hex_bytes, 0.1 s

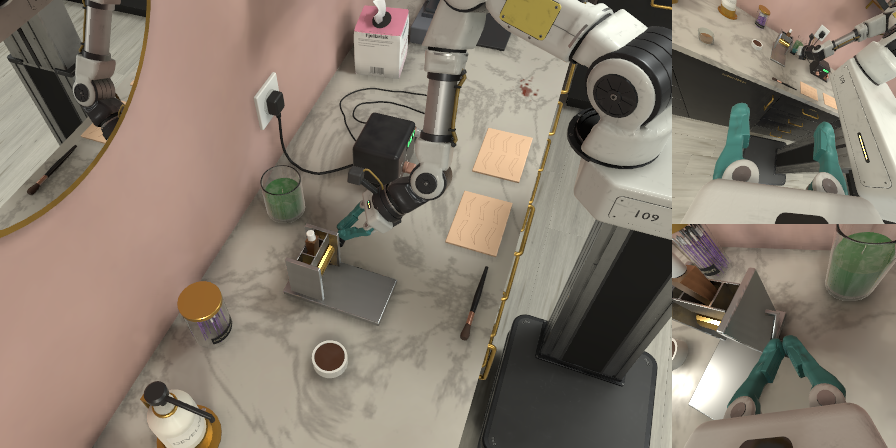R -34 870 666, -79 61 -7, -10 -1 100, 0. L 510 622 229, -75 41 52, 44 -28 85, 72. Camera 938, -5 79 62, 100 6 0

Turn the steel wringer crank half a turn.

800800800800800800FFF800800800800800800000
